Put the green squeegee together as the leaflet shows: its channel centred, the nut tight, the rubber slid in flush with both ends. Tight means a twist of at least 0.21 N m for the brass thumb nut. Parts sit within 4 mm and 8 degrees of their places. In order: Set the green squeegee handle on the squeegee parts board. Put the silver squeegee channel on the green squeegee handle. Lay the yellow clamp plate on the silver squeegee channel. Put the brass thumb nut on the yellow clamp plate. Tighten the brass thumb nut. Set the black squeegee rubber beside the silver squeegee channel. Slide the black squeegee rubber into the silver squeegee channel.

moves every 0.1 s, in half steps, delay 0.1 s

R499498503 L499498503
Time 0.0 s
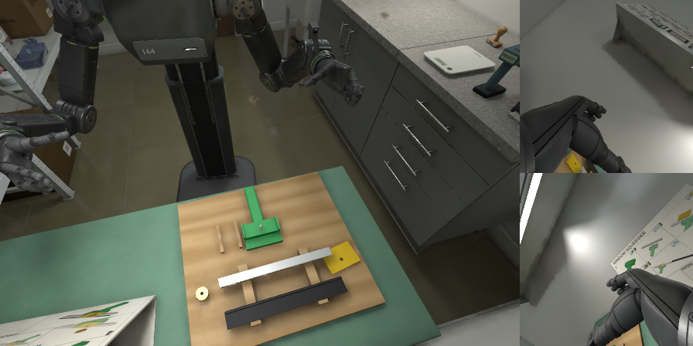C552 R407582328600494505505502400081t513490603i518589604m503590605r489590602l476588586e355627411 L535578369456492411410505544081t513510603i518411604m503411605r489410602l476412586e511634470

R499494503 L499494503
R499480503e500482500 L499480503e500482500
R499462503e500464500 L499464503e500464500
R499444503e501448497 L499446503e502450496
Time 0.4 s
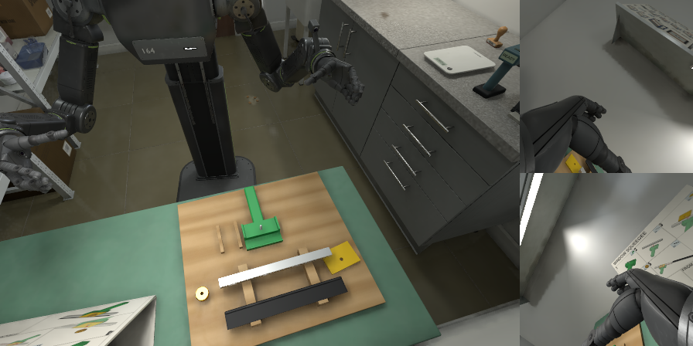C552 R407580328600494505505502400081t513490603i518589604m503590605r489590602l476588586e355627411 L535577369456492411410505544081t513510603i518411604m503411605r489410602l476412586e512633470

R499438503e500444496 L499438503e505448493
R499440503e500444496 L499438503e505448493
R501444502e499446498 L498442501e501448495
R501446502e500448500 L499446503e499448498
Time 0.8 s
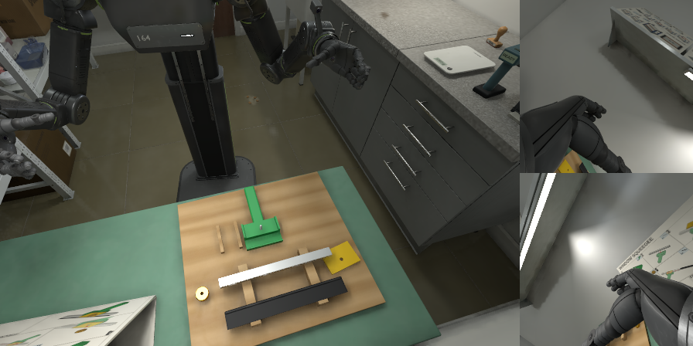C552 R407570328600494505505502400081t513490603i518589604m503590605r489590602l476588586e355618410 L535567369456493411410505544081t513510603i518411604m503411605r489410602l476412586e512624469

R499452503e501448502 L499452503e497448502
R499464503e503456505 L499464503e493452508
hold
hold
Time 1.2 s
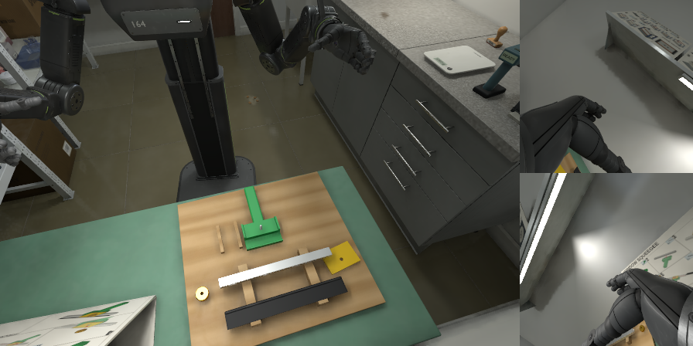C552 R407562328600494505505502400081t513490603i518589604m503590605r489590602l476588586e355609411 L535559369456492411410505544081t513510603i518411604m503411605r489410602l476412586e512615470

hold
hold
hold
hold
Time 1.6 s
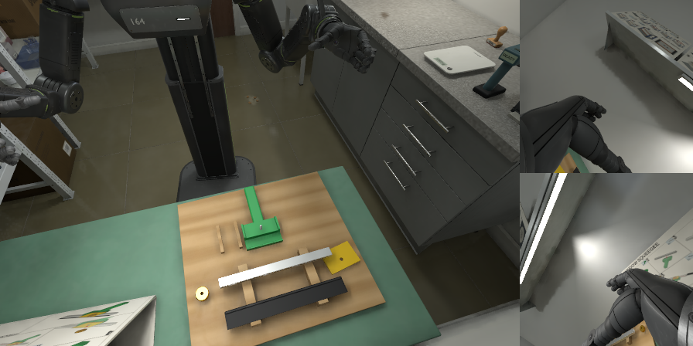C552 R407562328600494505505502400081t513490603i518589604m503590605r489590602l476588586e355608411 L535559369456492411410505544081t513510603i518411604m503411605r489410602l476412586e511614470

B501502501
B505508504
B511519509
B517531515
B522541520
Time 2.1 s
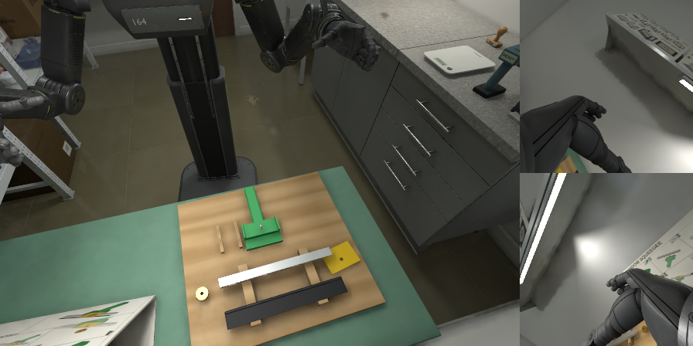C552 R411562327600493506506502400081t513490603i518589604m503590605r489590602l476588586e360608408 L538558369457492410410506543081t513510603i518411604m503411605r489410602l476412586e515614469

B527548524
B530554527
B531556528
B531556528
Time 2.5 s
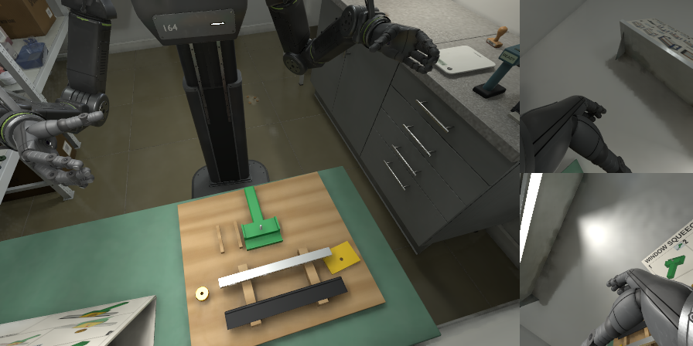C552 R443562316599494513513502401081t513490603i518589604m503590605r489590602l476588586e384608394 L567559366463493407407505536081t513510603i518411604m503411605r489410602l476412586e535614466

B529554527
B526549525
B523541521
B518532516
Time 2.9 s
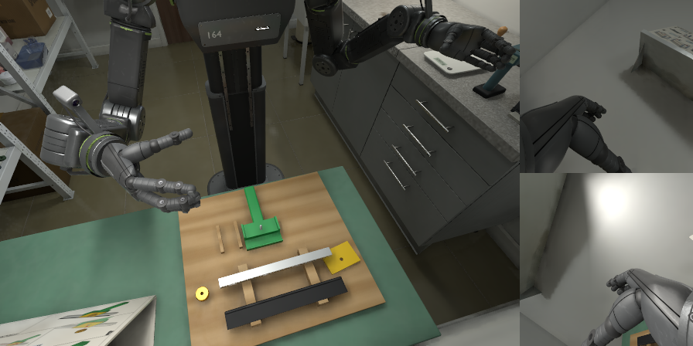C552 R479562306598494521521502402081t513490603i518589604m503590605r489590602l476588586e413608380 L598559367471493405404505529081t513510603i518411604m503411605r489410602l476412586e558614464

B512521510
B505509504
hold
hold
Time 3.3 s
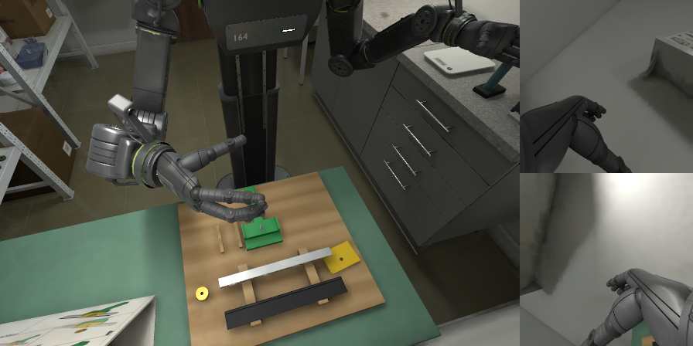C552 R495562303597494524524502403081t513490603i518589604m503590605r489590602l476588586e426608375 L612559368474492404404505526081t513510603i518411604m503411605r489410602l476412586e568614463

hold
hold
hold
hold
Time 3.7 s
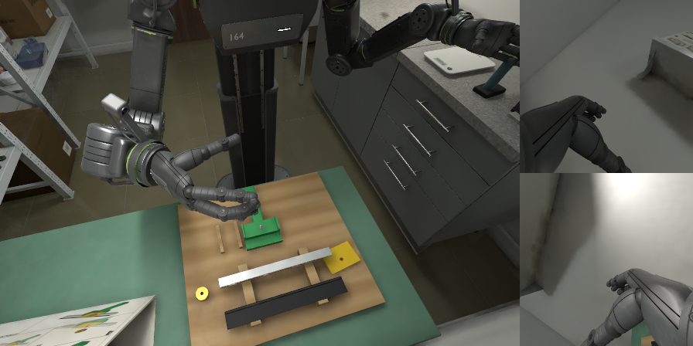C552 R493562304597494524524502403081t513490603i518589604m503590605r489590602l476588586e426608375 L610559368474492404404505526081t513510603i518411604m503411605r489410602l476412586e568614463

hold
R495498503
hold
hold
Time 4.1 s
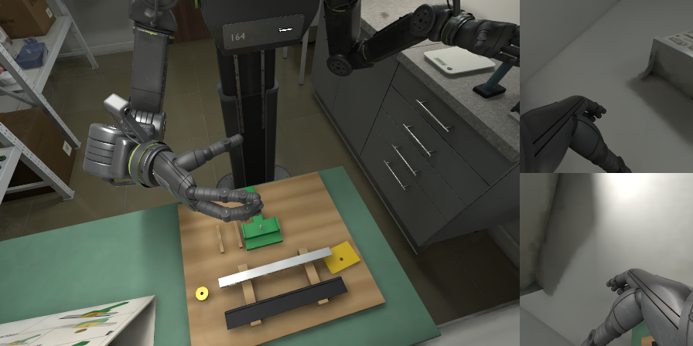C552 R493562304597494524524502403081t513490603i518589604m503590605r489590602l476588586e426608375 L610559368474492404404505526081t513510603i518411604m503411605r489410602l476412586e568614463

hold
R500504504495498503500t500505501i500495501m500495500r500495500l500497502 L494504497502502496500t500495501i500505501m500505500r500505500l500503502
R498510508490494506500t500510501i500490501m500489500r500489500l500492504 L486510492507504492500t500490501i500510501m500511500r500511500l500508504
R498520513481488511500t500511501i500487501m500488500r500488500l500491504 L475520480513510483500t500489501i500513501m500512500r500512500l500509504
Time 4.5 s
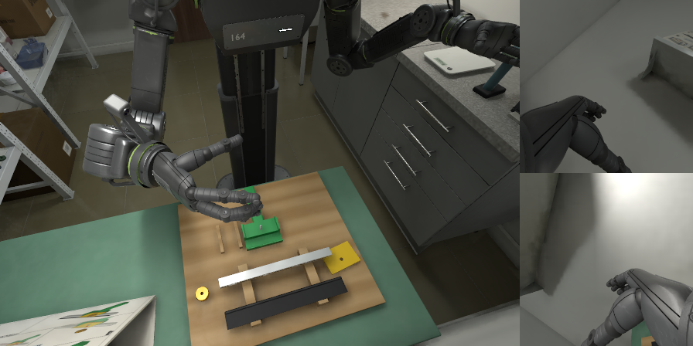C552 R493562304597494524524501403081t513491604i518588605m503589605r489589602l476587586e426608375 L610559367474493404404505526081t513509604i518412605m503411605r489411602l476413586e568614463

R498530517474484515500t500512500i500488500m500488500r500488500l500491504 L467528471518512476500t500488500i500512500m500512500r500512500l501509504
R500536521469482518500t500512500i500489500m500488500r500488500l500493502 L460534463524516470500t500489500i500511500m500512500r500512500l500507502
R501540522465480520500t500512500i500489500m500488500r500488500l501491501 L456536460526516469500t500489500i500511500m500512500r500512500l500511502
R501542522464480521500t500503500i500497500m500495500r500494500l500493501 L455538459528518468500i500507500l500510501
